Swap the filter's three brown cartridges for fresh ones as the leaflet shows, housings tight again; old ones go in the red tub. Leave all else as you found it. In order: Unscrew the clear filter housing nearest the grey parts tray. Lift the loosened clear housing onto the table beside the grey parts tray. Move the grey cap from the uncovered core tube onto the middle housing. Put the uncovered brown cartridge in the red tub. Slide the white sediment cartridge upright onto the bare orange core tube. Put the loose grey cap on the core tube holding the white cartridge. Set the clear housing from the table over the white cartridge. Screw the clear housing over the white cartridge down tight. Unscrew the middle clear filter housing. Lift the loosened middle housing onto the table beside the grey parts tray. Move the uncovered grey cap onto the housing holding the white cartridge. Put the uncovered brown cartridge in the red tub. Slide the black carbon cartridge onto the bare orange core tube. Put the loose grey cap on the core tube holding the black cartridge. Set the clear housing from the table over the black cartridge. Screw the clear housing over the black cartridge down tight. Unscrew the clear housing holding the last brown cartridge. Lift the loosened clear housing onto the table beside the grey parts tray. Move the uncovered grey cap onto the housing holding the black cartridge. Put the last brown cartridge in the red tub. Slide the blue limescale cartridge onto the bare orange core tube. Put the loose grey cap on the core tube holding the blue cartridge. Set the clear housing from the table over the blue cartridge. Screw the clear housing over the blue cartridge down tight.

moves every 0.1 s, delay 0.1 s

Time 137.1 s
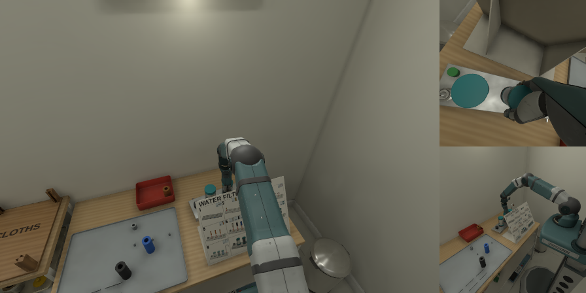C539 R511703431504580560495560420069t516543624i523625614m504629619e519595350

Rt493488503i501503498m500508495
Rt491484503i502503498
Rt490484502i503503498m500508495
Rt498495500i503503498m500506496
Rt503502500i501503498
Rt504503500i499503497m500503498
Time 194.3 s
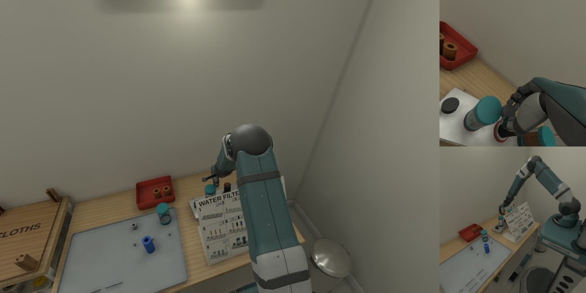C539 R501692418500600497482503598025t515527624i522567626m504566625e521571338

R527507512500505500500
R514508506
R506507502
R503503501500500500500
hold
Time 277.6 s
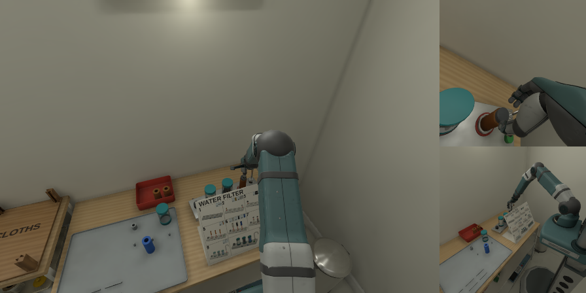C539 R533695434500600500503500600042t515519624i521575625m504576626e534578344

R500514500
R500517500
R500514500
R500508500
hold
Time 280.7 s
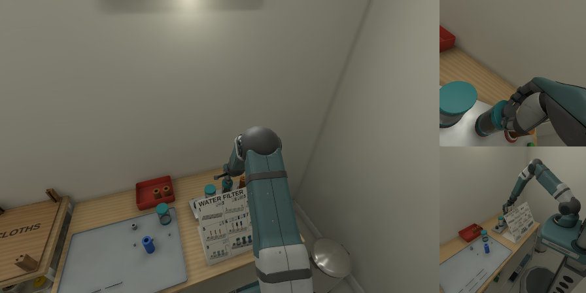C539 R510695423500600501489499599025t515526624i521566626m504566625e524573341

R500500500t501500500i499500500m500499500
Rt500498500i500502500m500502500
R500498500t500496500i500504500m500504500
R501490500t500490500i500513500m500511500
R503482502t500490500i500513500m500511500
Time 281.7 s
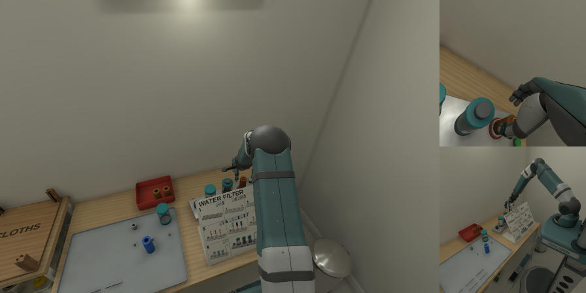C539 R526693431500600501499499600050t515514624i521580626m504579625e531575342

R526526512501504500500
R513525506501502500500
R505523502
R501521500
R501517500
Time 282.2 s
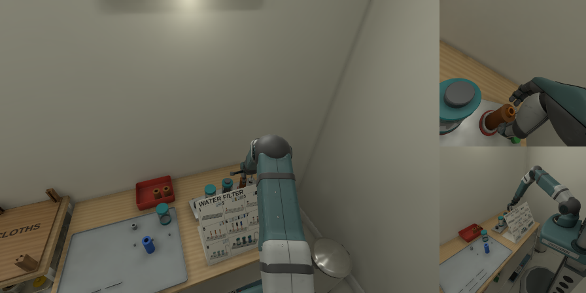C539 R533705434500600501503499600050t515514624i521579626m504579625e534585347

R500511499
hold
hold
hold
Rt500512500i500488500m500488500
hold
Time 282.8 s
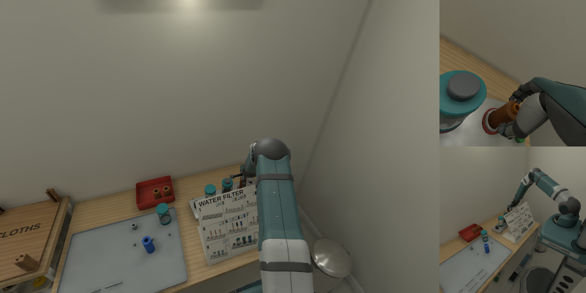C539 R533708434500600502503498600049t515515624i521579626m504579625e534587348

Rt500512500i500488500m500488500
Rt500499500i500498500m500495500
Rt501504499i500495499m500499499
Rt501510498i500493498m500499499
Rt501516496i499491497m500498498
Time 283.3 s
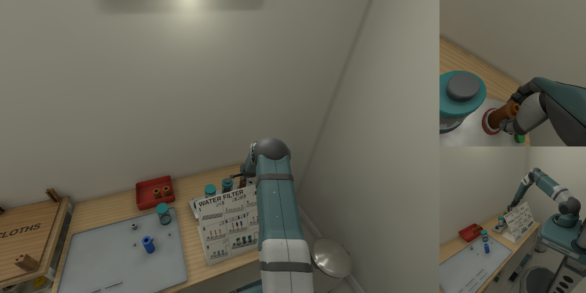C539 R533708434500600502503498600032t515522625i521568626m504568626e534587348

Rt501514497
R500499500t502515497i499490498m500495499
R500498500i500489498
R500492500
R501482500
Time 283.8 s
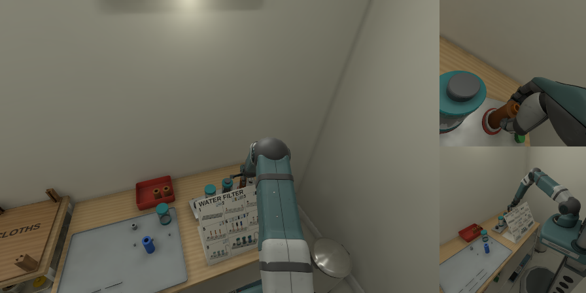C539 R533707434500600502503498600030t515523624i521568626m504568626e534586348

R501470500
R500459500
R500453500
R500452500
R495455499500499500500
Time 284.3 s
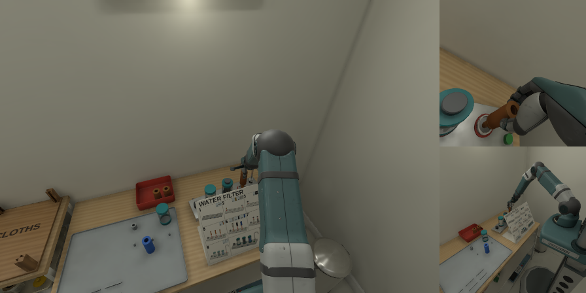C539 R533689434500600502503498600030t515523625i522568626m504568626e534573341

R486460498500497500500
R469467496500495500500
R451476493499492500500
R437486491499489500500
R432494490500488500500
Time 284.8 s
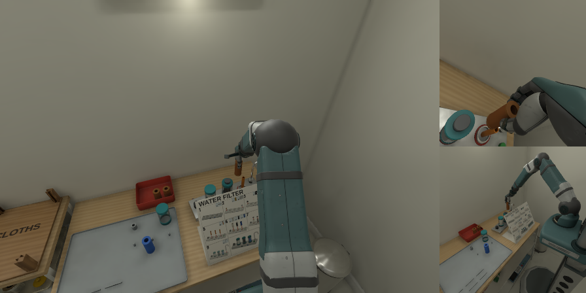C539 R518672432500600502494498600030t515523625i522568626m504568626e527564334

R430500489500488500500
R430504489500488500500
R430507490500488500500
R430509490500488500500
R430509489500488500500
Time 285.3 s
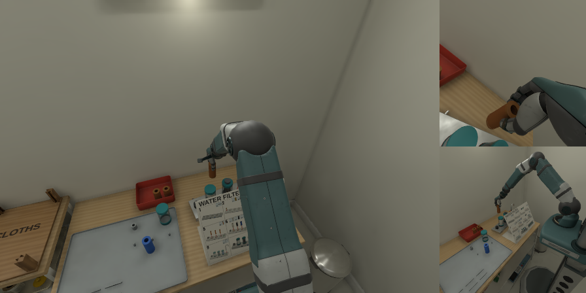C539 R484673426500600502472498596030t515523625i522568626m504568626e513566333

R430509489500489501500
R430509489500489501500
R431510489500489500500
R431510489500489500500
R431509489500490501500
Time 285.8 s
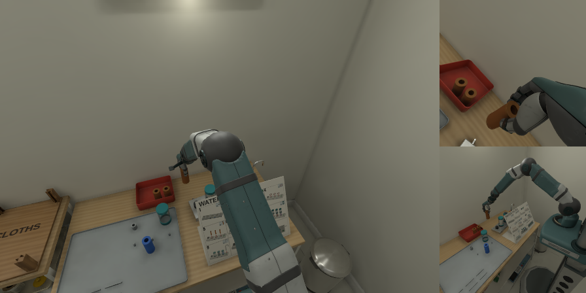C539 R449678421500600501453499588030t515523625i522568626m504568626e497576334

R431509488500490501500
R431509488501490501500
R434509489501491501500
R439508491500492501500t500514497
R452509492500494500500
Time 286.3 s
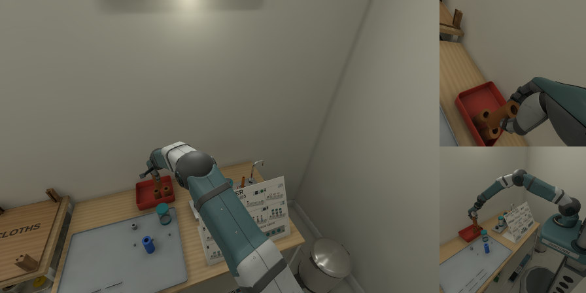C539 R415683416499600501439499579030t515523625i522568626m504568626e482592333

R468510495501496500500
R484510497501498501500
R493510498
R498509499
R500505500500500500500
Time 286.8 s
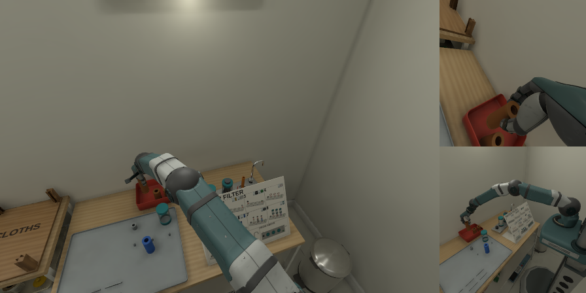C539 R403689414499600501435498576030t514523624i522568626m504568626e478601333

hold
hold
R500509500501500500500
R500520499501499501500t502514497m500495498
R500532499501499500500
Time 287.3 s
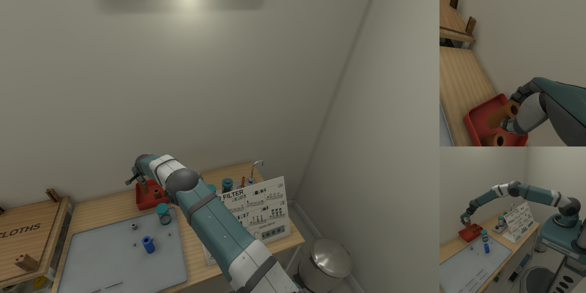C539 R403692414499600502434498576030t514523624i522568626m504568626e477604333

R500536500
R501539500
R500536500
R500527500
R500518500
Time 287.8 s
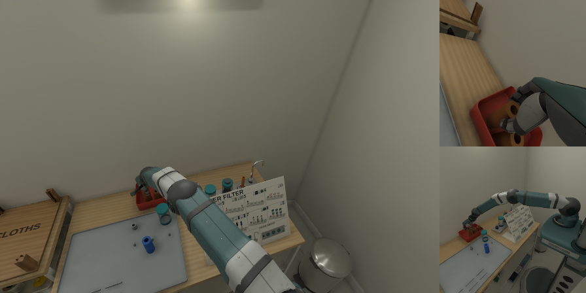C539 R403710414499600502434498575030t514523624i522568626m504568625e476618334

R500511500
R501509499
R500505500
hold
hold
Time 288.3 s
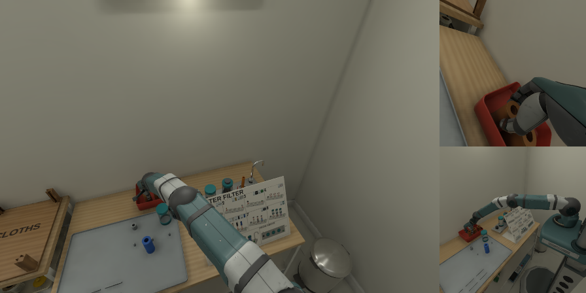C539 R403715414499600503434497575030t514523624i522568626m504568625e476622334

hold
Rt501507499i499495499m500498500
R501499500t500499500i500499500m500499500
R501498500t500498500i500502500m500502500
R500496500t500496500i500504500m500504500
R500488500t500492499i500512499m500511499
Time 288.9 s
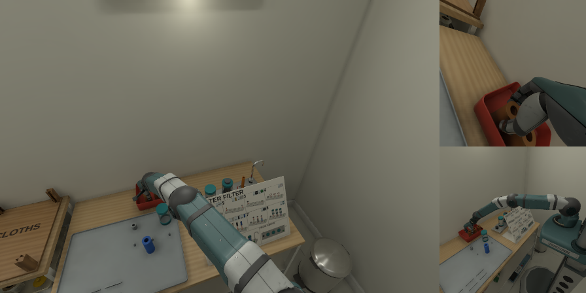C539 R403714414499600503434497575035t514520625i521570626m504570626e476620334

R500478499t501493500i500510500m500509500
R502467494t501497500i500505500m500505500
R504463485500499500500
R510468467500498500500t500501500i500499499
R516479448499497499500t500501500
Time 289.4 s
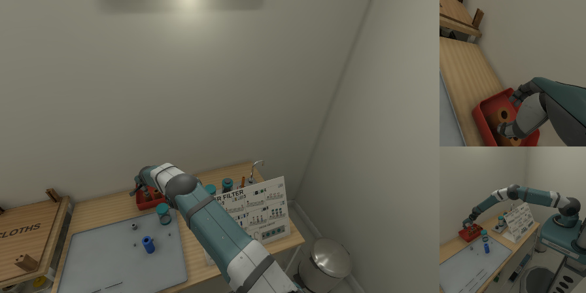C539 R405700407498600503433496574049t515515624i521578626m504578625e477600332

R519488436498496499500
R520493433498495498500
R519498433498494498500
R519501434498494498500
R519504433498494499500
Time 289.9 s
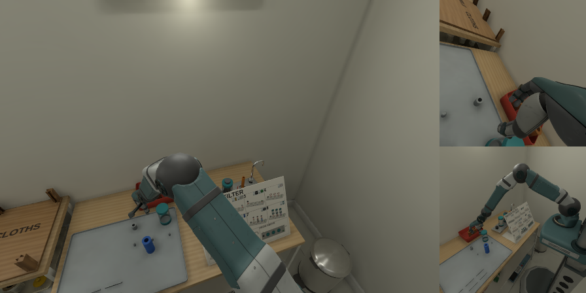C539 R415696375500600501427499568048t515515624i521578625m504578625e479575319

R519507435499494499500
R515514448499494499500
R509520464499496499500
R503520482499498499500
R501516493
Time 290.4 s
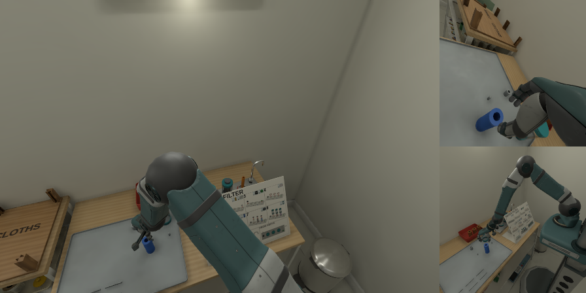C539 R422703352500600500421500562048t515515624i521578625m504578625e478571313

R500509498
hold
hold
hold
R499506500
R498513500
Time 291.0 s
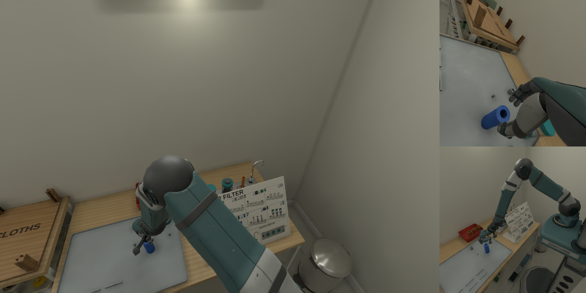C539 R422706352501600500421501562048t515515624i521578625m504578625e476573314

R498517500
R499517499500500500500
R500515499
R501513500
R500508500
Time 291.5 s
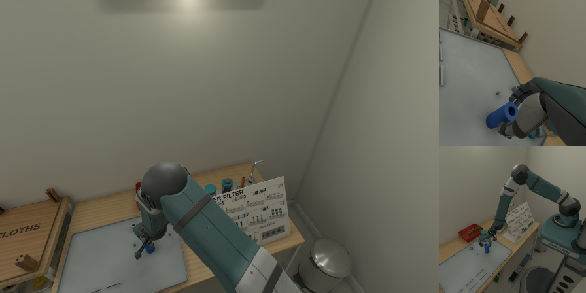C539 R421714352501600500421501562048t515515624i521578625m504578625e473580316

R500503500
hold
hold
Rt500506500i500494500m500494500
Rt500512500i500488500m500488500
Rt500512500i500489500m500488500
